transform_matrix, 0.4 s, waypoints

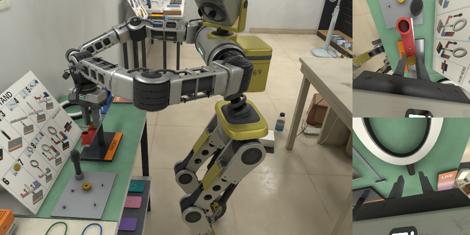R 548 -176 859, -25 5 -97, -19 -98 0, 40. L 501 156 951, 1 0 -100, 87 -50 0, 25. Base. Camera 324 1006 1472, -11 -85 -52, -99 12 1
right matrix: 0.949 -0.192 -0.251 0.548 -0.186 -0.981 0.048 -0.176 -0.255 0.001 -0.967 0.859; gripper: 0.040
left matrix: 0.501 0.865 0.007 0.501 0.865 -0.501 0.002 0.156 0.005 0.005 -1.000 0.951; gripper: 0.025
base: 0.000 0.000 0.000

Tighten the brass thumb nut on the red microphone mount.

right matrix: 0.949 -0.192 -0.250 0.548 -0.186 -0.981 0.048 -0.176 -0.255 0.001 -0.967 0.859
left matrix: 0.834 0.552 0.004 0.500 0.552 -0.834 0.005 0.156 0.006 -0.002 -1.000 0.951; gripper: 0.040
